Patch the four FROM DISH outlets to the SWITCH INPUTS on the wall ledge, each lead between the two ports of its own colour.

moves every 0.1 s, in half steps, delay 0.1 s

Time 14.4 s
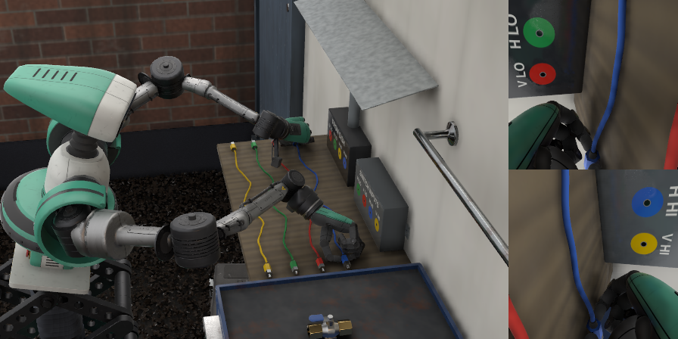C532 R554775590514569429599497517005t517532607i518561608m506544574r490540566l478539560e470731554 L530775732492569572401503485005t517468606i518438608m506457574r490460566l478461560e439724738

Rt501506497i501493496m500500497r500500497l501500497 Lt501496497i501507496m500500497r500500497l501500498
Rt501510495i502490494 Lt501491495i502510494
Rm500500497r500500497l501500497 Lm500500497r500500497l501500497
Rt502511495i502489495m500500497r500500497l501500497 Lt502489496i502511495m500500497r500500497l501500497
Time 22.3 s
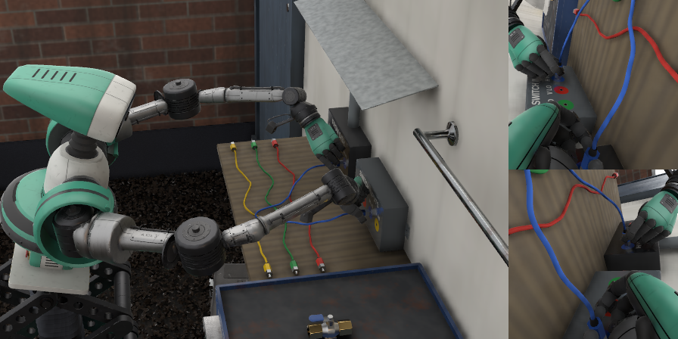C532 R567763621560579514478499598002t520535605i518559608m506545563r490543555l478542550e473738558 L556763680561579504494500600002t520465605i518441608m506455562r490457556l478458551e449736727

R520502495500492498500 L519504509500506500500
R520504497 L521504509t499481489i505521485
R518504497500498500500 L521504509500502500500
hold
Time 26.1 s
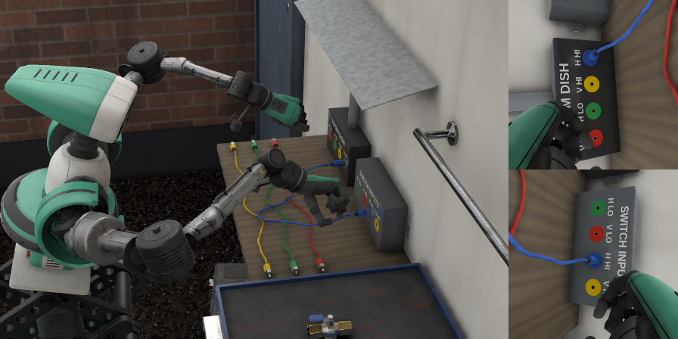C532 R547751597549572451570501571011t517529606i517566608m506543574r490540566l479539560e457724537 L528751715532572561412499547011t517471606i518434607m506456574r490460566l479460559e423717748

R472518468496566494500e520486533 L457520555506434496500
R476526471498560496500e522494533 L465526546504440496500
R481528477498550496500e522498533 L472528536504448498500
R485534485498536498500e520504527 L481532523504462500500
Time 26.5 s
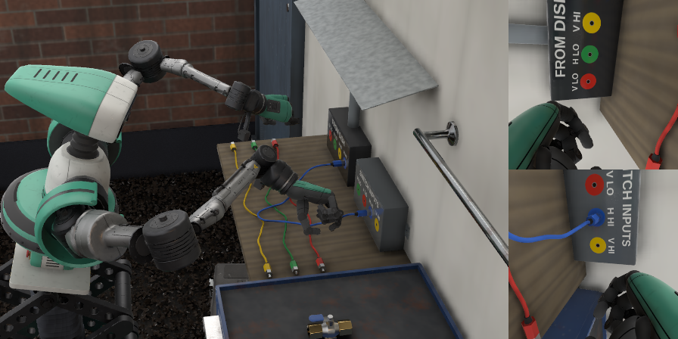C532 R541754590526570433594498535011t517529606i517566608m506543574r490541566l479539560e460721542 L518755727505570571400502505011t517471606i518434607m506456574r490460566l479460559e425715746

R492532492496522498500e513504517 L489532513504476500500
R496520496498512500500 L494520504
L496508500
hold
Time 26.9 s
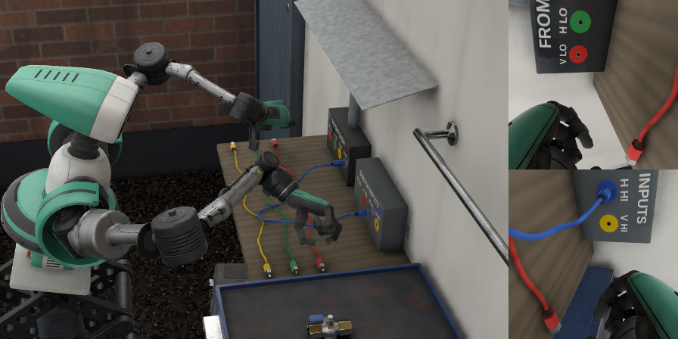C532 R539760588514569429599497517011t517529606i517566608m506543574r490541566l479539560e463722546 L515761730492569572401503486011t517471606i518434607m506456574r490460566l479460559e428716744

hold
hold
hold
R500514500 L500514498
R500530502 L498530498
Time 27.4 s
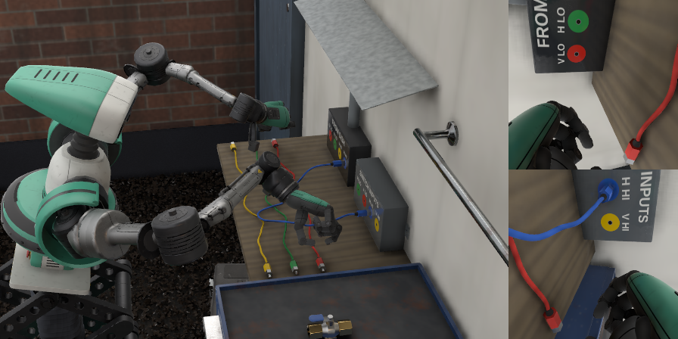C532 R538761588514569429599497516011t517529606i517566608m506543574r490541566l479539560e463722546 L515761730492569572401503486011t517471606i518434607m506456574r490460566l479460559e428716744

R500546502 L498546498498498500500
R502548502 L500550500
R500546500500498500500 L500548500e508508498
R500540500 L500540498e508508498
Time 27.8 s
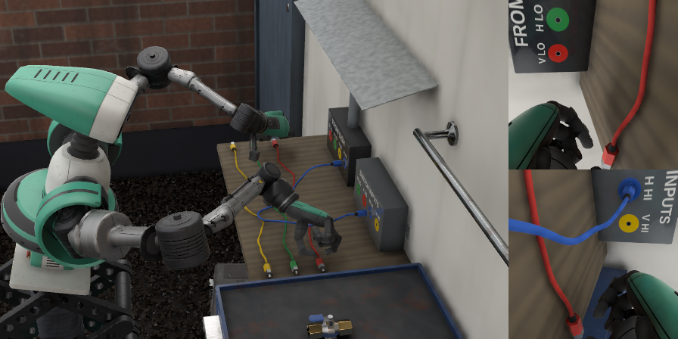C532 R539769588513569429599497516011t517529606i517566608m506543574r490541566l479539560e464725546 L515770730491569572401503485011t517471606i518434607m506456574r490460566l479460559e430719745

R498528498 L500524498
R500516500 L498516500
hold
hold
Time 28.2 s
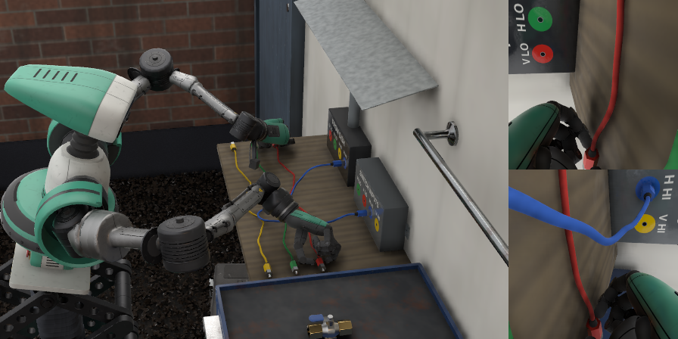C532 R539775588514569429599497517011t517528606i517566608m506543574r490541566l479539560e465727546 L515775730491569572401503485011t517471606i518434607m506456574r490460566l479460559e431721744

Lt501501501
Rt501500500
hold
Rt501505500i501495500 L500502500t501496501i500505500
R500500500
R500502500i500495500
R500502500t500502500 L500504502i501505500
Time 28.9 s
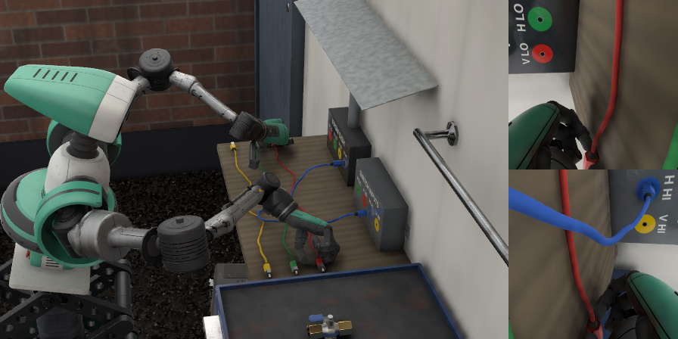C532 R539775588514569429599497517005t518532606i518562608m506543574r490541566l479539560e465727546 L515775729491569572401503485006t517468606i518438608m506456574r490460566l479460559e431721744

Rt500500499i500497498m500500499r500500499 Lt501501499i500502499
Rt501504497i501493496m500500497r500500497l500500498 Lt501497498i501505497m500500498r500499498l500500499
Rt501508495i502489494l501500497 Lt502492496i502509495m500500497r500500497l500500497
Rt501506498i501494497m500500497r500500497 Lt502490496m500500497r500500497
Rt501504499i501495498m500500497r500500497l501501497 Lt502490496i502510496m500500497r500500497
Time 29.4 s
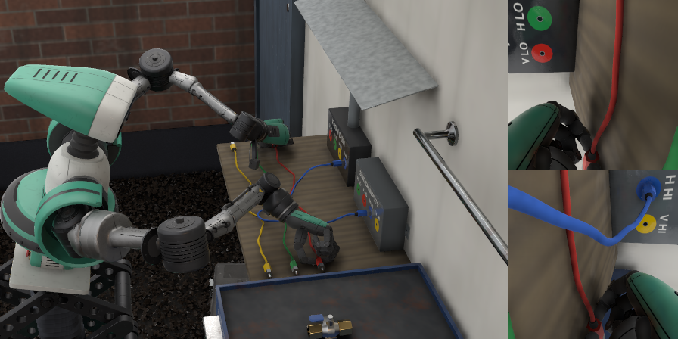C532 R539775588514569429599497517004t517533605i518560607m506543571r490540563l479539557e465727546 L515775730491569572401503485004t517467605i519440607m506456572r490460564l478460557e431721745

Rt501502500i501497499m500500497 Lt502490496i502511496m500500497r500500497l501499498
Rt501502499m500500497r500500497l500500498 Lm500500497r500500497l501499498
Ri501495498m500500497l500500498 Lt501490495i501511495m500500497r500500497l501499498
Rt501504498i501494497m500500497r500501497l500500498 Lm500500497r500499497l500500498
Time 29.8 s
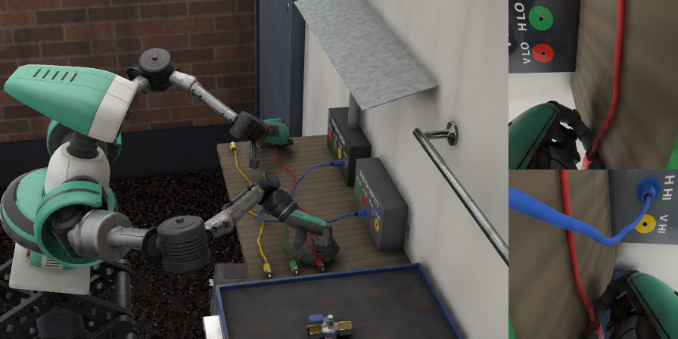C532 R539775588514569429599497517004t518533606i519560607m506543568r490540560l479540555e465727546 L515775730492569572401504485003t518467606i520440607m506456568r490460560l479459555e431721745

R500500500t501506497i501492496m500500497l500501498 L500502500
R500488500t501507496i501491495r500501498l500501498 L500490500t502490496i502511495m500500497r500499498l500500498
R502474502t501508496i501490495m500501498r500501498 L502476500502502502500
R505452510498492500500t500504498i501494497l500501499 L504452498502508500500t501491496i502509496m500499498r500499498l500499498
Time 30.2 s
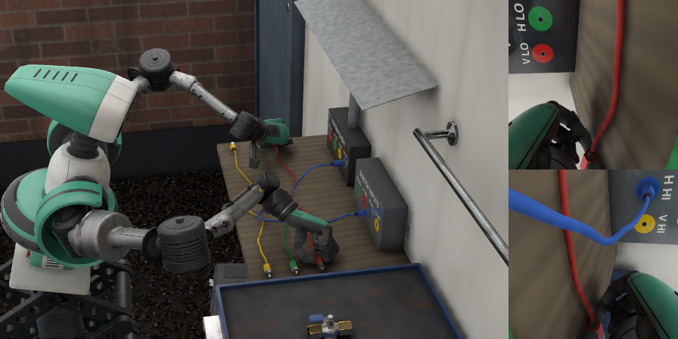C532 R539774588514569429599498517003t518533605i518560607m506543564r490541557l478541552e465727546 L515774730491569572401503485002t518466606i518441607m506456565r490459558l479459552e431721745

R505436520498482502500t500501499i501497499l500501499e490474501 L508436496500518500500t500495498i501506498m500499498
R508430536496464504500m500501499r499501499e486472493 L516430491498536502500t500496498i501504498r499499499l500499499
R513432549494450506500e485476491 L523434489498552502500r499498499
R515450557494440508500t499503498i500496498e487484491 L527448486498560502500t500494497i501506497
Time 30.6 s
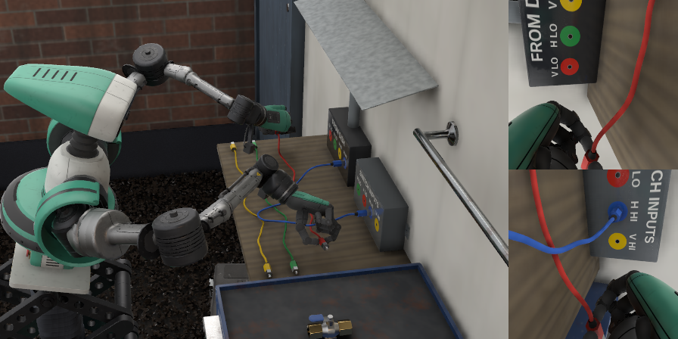C532 R541761593525568431594500533004t519533606i519560607m506545563r490542556l478542551e463722546 L518762728503569572400502502003t518466606i518441608m506455562r490458556l478458551e427718746

R519456559494440508500t499504498i500494497e489492489 L529456488498562502500t500493497i501507497r500499500
R517470557495438510500t500505497i501493496e494494494 L529470486498562502500t500492496i501508496
R517478559495438510500t500507496i501492496 L531476486496562502500t501491495i502509495
R519482557494438508500t501508496i502492496 L531482488496562504500t501490495i502510495
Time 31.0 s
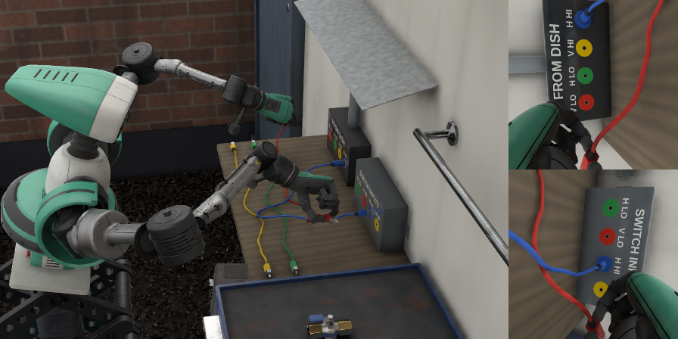C532 R545753605547567443572508569004t518533606i518560607m506545563r490543556l478542551e462720544 L524754725531570565410500543003t517466606i518441608m506455562r490457556l478458551e419719752

R521488557494438508500i502491496 L531486488498562504500t501489495i502511494e487510511
R521492557494438508500t500511495i502489495 L531492488498562502500
R521492557495438510500 L533494488496562502500
R523498557493438510500 L535498490496562502500
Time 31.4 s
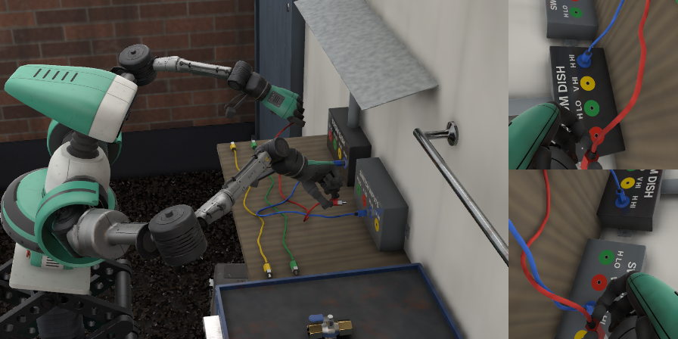C532 R550751618564568463538514592004t518533606i519559607m506545563r490543556l478542551e463721545 L532752722553571546435499576003t518466606i518441607m506455562r490457556l478458551e416721754

R525498555494438508500 L538498492498562502500
R525502549494444508500 L536502492498556500500
R522504537496454506500 L530504492498548500500
R522504527496466504500 L526506495498534500500
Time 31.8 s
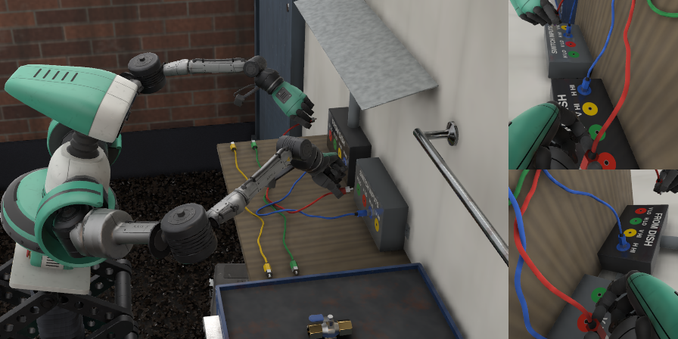C532 R555751629569571487499520598003t518533606i518559607m506545563r490543556l478542551e467725552 L539752720565573521470500595003t518466606i518441607m506455562r490457556l478458551e422727753

R517506517498476502500 L520506497500524502500
R511502509t501509495i502491496 L512504497500514500500t501490495i502510495
R504500502500494500500t500506497i501494498 L504500500t500494497i501507497
Rt500504498i500495498 L500498500500500500500t500495498i501506498
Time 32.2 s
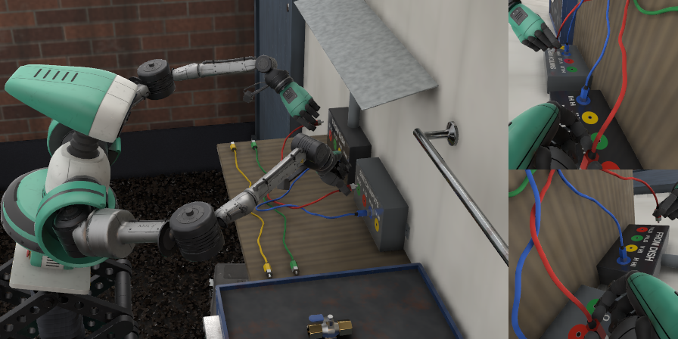C532 R558752632570572496485520597003t518534606i519559607m506545563r490543556l478542551e471728557 L543753719567573510484500599003t518466606i518441608m506455562r490457556l478458551e428731750

Ri500495498
Ri501495498
Li501506497
R500506500500502502500t500507496i501492496m500500501 L500506500500502502500t500492496i502508495m500500501
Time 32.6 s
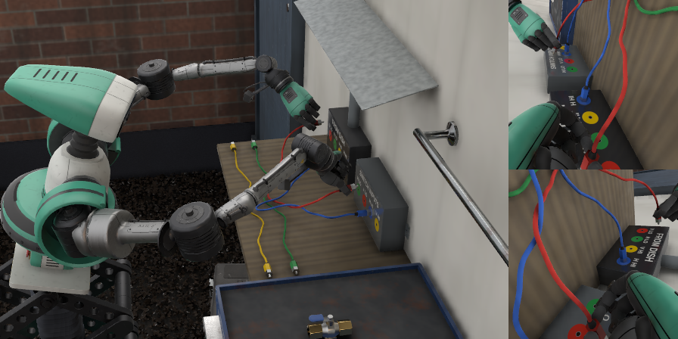C532 R558752632570572496484521597004t518533606i518559608m506545563r490543556l478542551e471728558 L543753719567573511484500599003t518467606i518441608m506455562r490457556l478458551e429731749

R502516502498500506500t501509495i502491495 L502516500500506504500t500490495i502510494
R504530504497500512500t501510495i502490495e505502518 L504528500498510508500
R506538506497500514500 L508536500499510510500
R508538504499500512500m500500499 L510538501499508510500i502510495e521508483
